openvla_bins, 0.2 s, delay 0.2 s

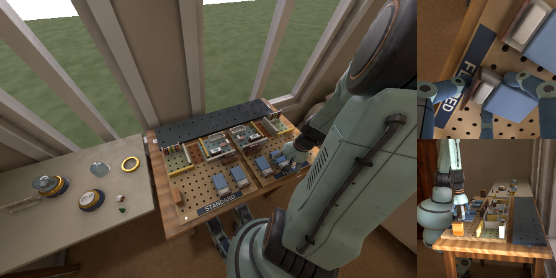R 348 114 646, 0 59 81, -38 -75 54, 51, tips 0 -30 146, 30 18 146, -30 18 147. Base. Camera 604, 0 -60 -80

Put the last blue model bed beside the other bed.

128 128 128 128 128 128 110 128 122 128 132 130 128 124 130 128 128 128 128
